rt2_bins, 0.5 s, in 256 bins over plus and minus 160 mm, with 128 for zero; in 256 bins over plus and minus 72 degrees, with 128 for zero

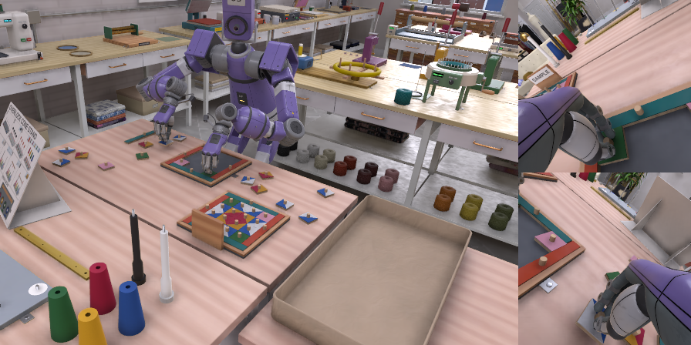R 451 -138 49, 1 0 -100, 100 1 1, 5, tips 15 35 124, 24 56 126, 7 54 126, -10 41 65. L 564 154 33, 1 0 -100, -99 -14 -1, 6, tips 15 -37 125, 24 -58 126, 6 -58 125, -10 -40 65. Base. Camera 1781 924 777, -81 -37 -46, -45 89 7

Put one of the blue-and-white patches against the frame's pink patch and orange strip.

0 136 152 141 128 129 158 255 128 128 128 128 128 128 128 128 128 128 128 128 128 129 141 128 128 128 194 128 136 128 128 122 128 128 123 129 128 128 128 128 128 128
